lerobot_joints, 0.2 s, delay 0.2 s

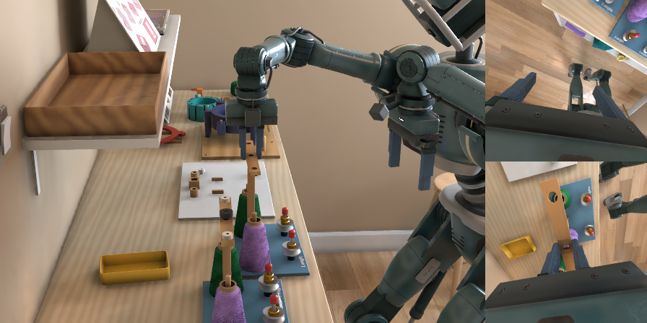R joints 108 10 -95 66 -73 95 -22, 527 -26 249, 0 0 -100, -98 20 0, 24. L joints 127 71 -93 125 -61 109 -122, 307 286 301, 0 0 -100, 0 -100 0, 110. Torso joints 339. Base. Camera 964 1445 830, -25 -90 -36, -96 27 0
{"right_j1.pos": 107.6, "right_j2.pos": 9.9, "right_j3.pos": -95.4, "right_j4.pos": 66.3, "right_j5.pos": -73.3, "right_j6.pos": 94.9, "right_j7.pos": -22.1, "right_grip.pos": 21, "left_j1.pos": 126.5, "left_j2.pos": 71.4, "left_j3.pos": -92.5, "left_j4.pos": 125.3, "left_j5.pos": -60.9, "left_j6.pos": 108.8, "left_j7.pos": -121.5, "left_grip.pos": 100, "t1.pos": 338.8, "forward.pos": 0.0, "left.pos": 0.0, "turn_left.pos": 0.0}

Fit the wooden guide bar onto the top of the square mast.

{"right_j1.pos": 106.4, "right_j2.pos": 10.3, "right_j3.pos": -96.0, "right_j4.pos": 67.5, "right_j5.pos": -74.1, "right_j6.pos": 93.5, "right_j7.pos": -21.5, "right_grip.pos": 14, "left_j1.pos": 126.5, "left_j2.pos": 71.4, "left_j3.pos": -92.5, "left_j4.pos": 125.3, "left_j5.pos": -60.9, "left_j6.pos": 108.8, "left_j7.pos": -121.5, "left_grip.pos": 100, "t1.pos": 338.8, "forward.pos": 0.1, "left.pos": 0.1, "turn_left.pos": 0.0}
